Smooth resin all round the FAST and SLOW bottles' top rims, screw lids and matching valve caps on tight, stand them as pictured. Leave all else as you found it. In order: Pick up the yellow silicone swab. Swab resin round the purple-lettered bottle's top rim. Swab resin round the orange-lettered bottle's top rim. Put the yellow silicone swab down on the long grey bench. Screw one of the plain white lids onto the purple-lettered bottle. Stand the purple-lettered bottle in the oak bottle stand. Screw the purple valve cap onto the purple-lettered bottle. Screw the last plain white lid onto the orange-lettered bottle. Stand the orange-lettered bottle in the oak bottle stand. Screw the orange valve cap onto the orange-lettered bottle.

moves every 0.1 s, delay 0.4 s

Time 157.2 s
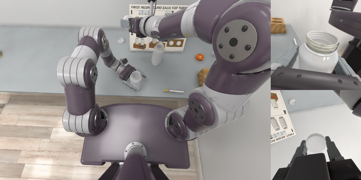C568 R488598375443543570418470452055e540531283 L508665326581517444443500418093e458590337 E502568

L500499499500500500460
L500499499500500500490
L500499499500500500490
L500499499500500500490
L500499499500500500490
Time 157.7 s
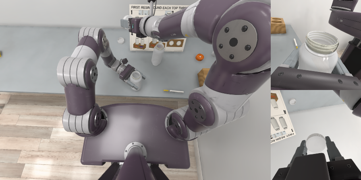C568 R488598375443543570418470452055e540531283 L508665327581517444443500418072e458590337 E502568

hold
hold
hold
hold
hold
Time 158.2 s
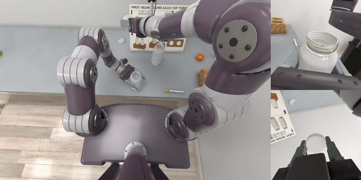C568 R488598375443543570418470452055e540531283 L508664326581517444443500418070e458590337 E502568

hold
R500500497504496493500
R501501496509491485500
R501501493516483475500
R502502490522476466500
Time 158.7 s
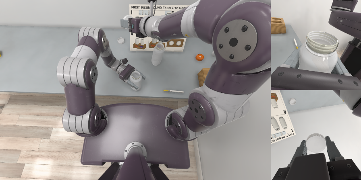C568 R488598375443543570418470452055e540531283 L508665326581517444443500418070e458590337 E502568

R503502488525471461500 L500494499
R503502488525469460500 L500487501501500501500
R503501487526468460500 L497479509503500504500
R503501486526467461500 L492474520505499507500
R503501486526466462500 L486473535509499512500
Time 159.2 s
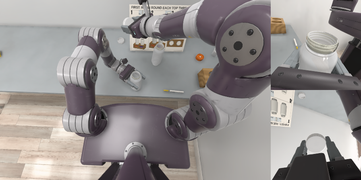C568 R489599372444548567432519429055e541531281 L508664326581517444443500418070e458590337 E502568

R504501486526464462500 L481475549512499517500
R504501486525463462500 L479477556514498520500
R504501487525462463500 L479478556514498520500
R504501487525461465500 L481481549513498517500
R504501486525460466500 L484484540511499514500
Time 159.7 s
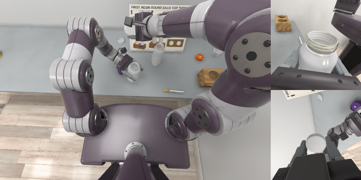C568 R491600366445558560514577438055e543530276 L504653338578534448444501417070e456577333 E502568

R503502486524460467500 L491490524506499509500
R503502487524459467500 L496496510503499504500
R502503489524457468500 L500500502501500501500
R501504490523456470500
R501505490523456471500
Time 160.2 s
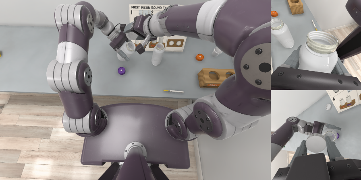C568 R493601359447567552582556511055e544529272 L494643363564565460446502416070e454566330 E502568

R500505491523455472500 L500499499
R499507493523454473500
R498508494522453474500
R497510496522452475500
R497511498522453476500e494500512
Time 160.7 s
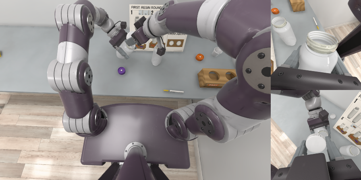C568 R494603354450575543556490582055e545529271 L493643365563567461446502416070e454565330 E502568

R496512499519456479500e494500513
R495510500516462483500e494501513
R497507500511474489500e496502508
R499503499506487494500e498501504
R500501498502495498500
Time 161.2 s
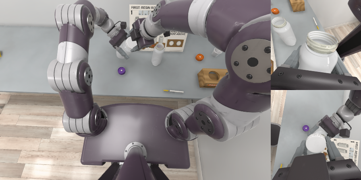C568 R492609352454582534465449578055e543531275 L493644365563567461446502416070e454566331 E502568

hold
R500499499500500500500
hold
hold
hold
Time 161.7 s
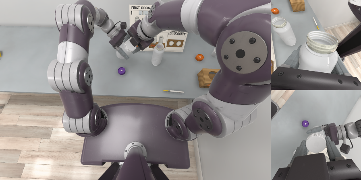C568 R491612352456584530435447554055e541531279 L493644365563567461446502416070e454566331 E502568

hold
hold
hold
R501499500501499500500
R502502504502497499500
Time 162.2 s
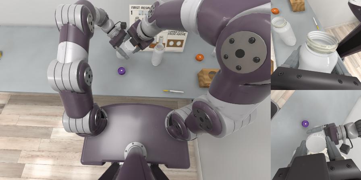C568 R491612353456585530435447554055e541531279 L493644365563567461446502416070e454566331 E502568

R504505509503494497500
R506509517505489495500
R507513523507485495500
R505516522506487495500
R501515517505491497500
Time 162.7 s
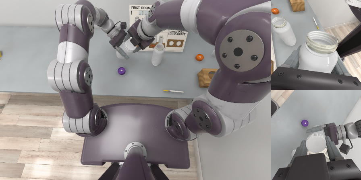C568 R491613354456585530433447551055e541531280 L493644365563567461446502416070e454566331 E502568

R499511509503496498500
R498506502
R499501499501500500500
R500500499
hold
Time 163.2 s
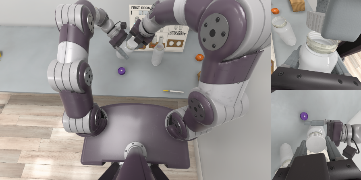C568 R493620364456585529421449532055e538535290 L493644365563567461446502416070e454566330 E502568

hold
hold
R499499499
R499500499
R499502500
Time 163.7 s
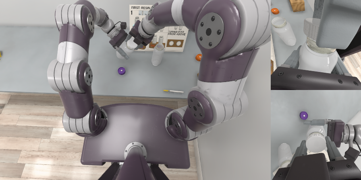C568 R493621365457585529420449531055e537536292 L493644365563567461446502416070e454566331 E502568

R498504500
R497504500
R498504501
R498504501
R498504500
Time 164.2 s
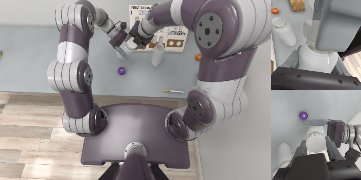C568 R492622365457585529420449531055e537536293 L493644365563567461446502416070e454566331 E502568

R498504501
R501498499
hold
hold
hold
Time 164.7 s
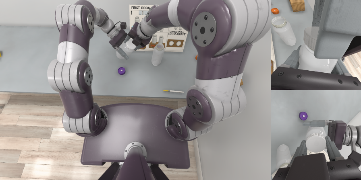C568 R491624366456585529420449531055e536537294 L493644365563567461446502416070e454566331 E502568

hold
hold
R500500499491518506500 L500499500502497499500
R500500499482536512500 L501499501503494498500
R500500498479545515500 L501499501504493498500
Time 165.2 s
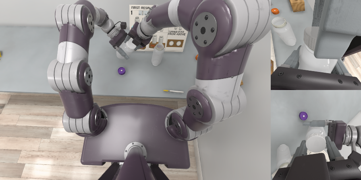C568 R491624366456585529420449531055e536537294 L493644365563567461446502416070e454566331 E502568

R500500498478545515500 L501499501504493498500
R500500499478545515500 L501499501503493498500
R501500499478545515500 L501499501503493498500
R501500499479546514500 L501498501503493498500
R501500499478546514500 L501498501503493498500
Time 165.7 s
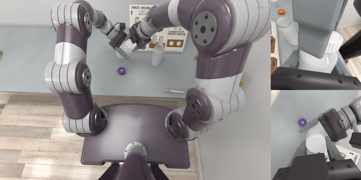C568 R491624366456585529456451575055e536537294 L494644365568567469453507412070e453564329 E502568

R500499499479546514500 L501498501503493498500
R500500499479545514500 L501499501503492498500
R500500499479545514500 L501498501503492499500
R500500500479546514500 L501499501503492499500
R501500500479546514500 L501499502503493499500
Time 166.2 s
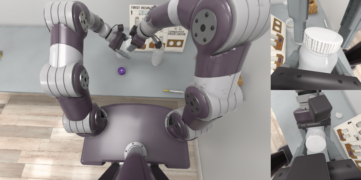C568 R491625366456585528538489592055e536536295 L494644367574565481464514408070e452561325 E502568

R501500500479546514500 L500499501503493499500
R501500500479546514500 L500498501503492499500
R501500500478545514500 L500498501503492499500
R501500500478546514500 L500498501503493499500
R501500500479546513500 L500498501504493499500
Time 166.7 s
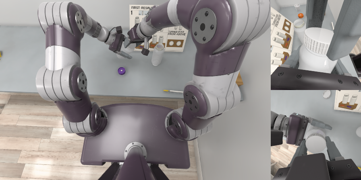C568 R491625365456585529588536531055e536536295 L495643368578562495477522405070e450559322 E502568

R501500500479545513500 L500499501504493499500
R501500500478545514500 L499498501504493499500
R501500500478546514500 L499498501504493499500
R502500500478546514500 L500498501505493499500
R502500500478546514500 L500498501505493499500
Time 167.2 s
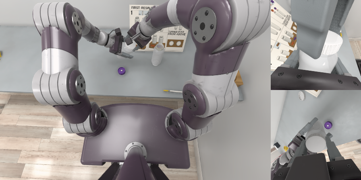C568 R490625365456585529564553444055e536536295 L495643369581558508490527404070e450557319 E502568

R502500500478545514500 L500498501505494499500
R501500500478545515500 L499498501505494498500
R501500500479544514500 L499498501505494498500
R501500500481539512500 L499498500504495498500e500502492
R502499500484533511500 L499498500503496498500e500504490
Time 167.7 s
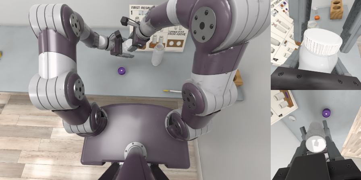C568 R490625366456585529494530405055e536536296 L495643371581555521503533405070e450556316 E502568

R502499500488527509500e501501500 L500497499503496499500e501506488
R502499500489524508500 L500498499503496499500
R502499500490522507500e500499501 L499497499503497498500e500506491
R501500501491521506500 L499498500503497498500
R501499501492519505500 L499498500503497498500e500505492
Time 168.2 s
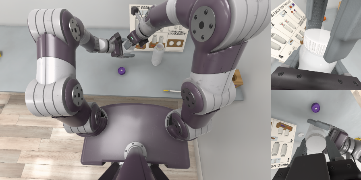C568 R490625366456585529429487431055e536536296 L495642372579551533513538408070e450556312 E502568

R502499501492518506500 L499497500503496498500
R501500498502497499500 L500499499500500500500
R501500497
hold
hold
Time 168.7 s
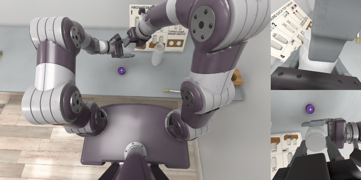C568 R490624366456585529412467466055e535536296 L495642372579549536516540410070e450559308 E502568

hold
hold
hold
hold
hold
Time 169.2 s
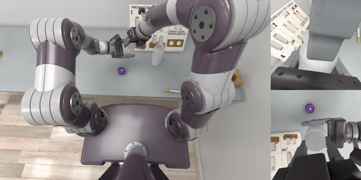C568 R490624366456585529413468461054e536536296 L495642372579549537516541410070e450559308 E502568

R501500498500499499524 L501499499
L501499499500500501500
hold
R501498498
R503493496
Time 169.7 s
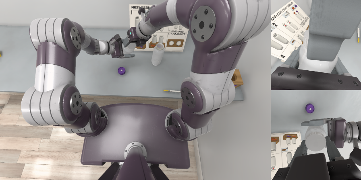C568 R490624366456585529413468461054e536536296 L495642372579549537517540410070e450559308 E502568

R506486495
R510480493 L500499499500500499500
R511478492 L500498500498499498500
R508485493 L500497505492494493500
R504493496 L498495512484488487500
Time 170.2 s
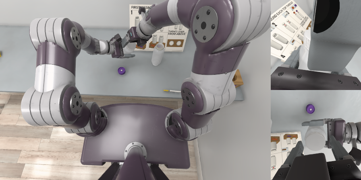C568 R491623365457585529413469461078e536535295 L495642372579550537516540410070e451559308 E502568

R501497499 L496494520475481478500
L495492525467477471500
L495491527463477467500
R501500498500500501500 L494490528461479466500
R501499498 L494490527461481465500
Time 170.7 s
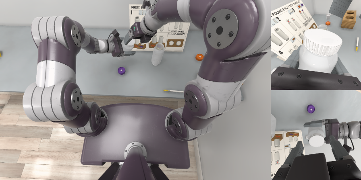C568 R494616363457585529413469461078e539533290 L494641375580546538528527408070e450560311 E502568

L495490527460483464500
R500499499 L494490528460485463500
R501500499500499499500 L494491528460487462500
R504502498501495497500 L494491528460490462500
R509506497503489494500 L494490528460493461500
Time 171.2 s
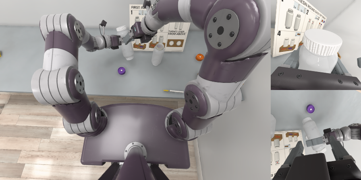C568 R495616363456585529414468461078e539533289 L492637389585526545552444435070e446566322 E502568

R515518497507477488500 L494490527460496461500
R518532498510465482500 L494490526460498461500
R514545499511456479500 L494491523466499466500
R507552499510451478500 L495493518473500472500
R497556499508448479500 L498495510484500482500
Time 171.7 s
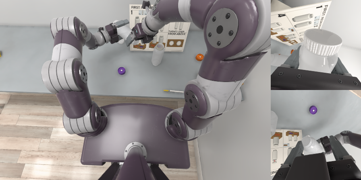C568 R496617363458586527416473454078e539533289 L489633404586503552501400505070e444576332 E502568

R488556500506448480500 L499497504493500492500
R479556500505448482500
R471554501503448484500
R464551501500449486500
R460547502499452488500
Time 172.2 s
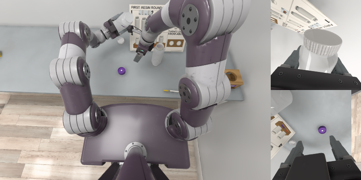C568 R501641363474595516472508404078e534540304 L486629415582486555452431554070e443585338 E502568

R462537501498459491500
R468527500498468493500
R480514500499480496500
R491505500500491499500
hold
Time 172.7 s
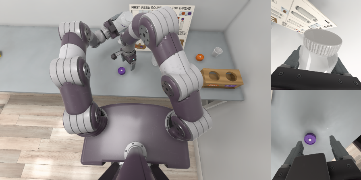C568 R483671364495600502568505427078e514562320 L486629415582486556451433555070e443585338 E502568

R500499499
hold
hold
hold
hold
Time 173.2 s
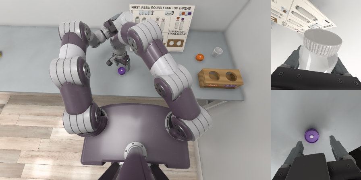C568 R476677364501600500585499447078e506573322 L486629415582486556451433555070e443585338 E502568

hold
hold
hold
hold
R498504500
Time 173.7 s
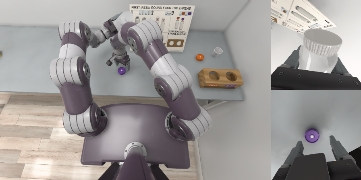C568 R476677364501600500585500447078e506573322 L486629415582486556451433555070e443585338 E502568

R495510501
R493518501500501501500
R492524501
R494526501
R498523500
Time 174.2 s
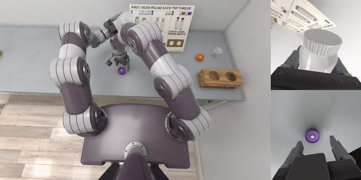C568 R475678364501600500585500447078e506573323 L486629415582486556451433555070e443585338 E502568

R500516499
R501509499
hold
hold
hold
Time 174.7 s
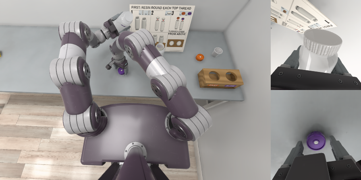C568 R472690365500600500584500446078e502584325 L486629415582486556451433555070e444585338 E502568

R501499499500500500460
R501499499500500500460
R501499499500500500460
R501499499500500500490
R501499499500500500490
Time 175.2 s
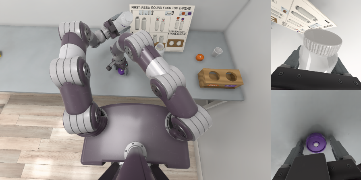C568 R472692365500600500584500446078e502586326 L486629415582486556451433555070e443585338 E502568

R501499499500500500490
hold
hold
hold
hold
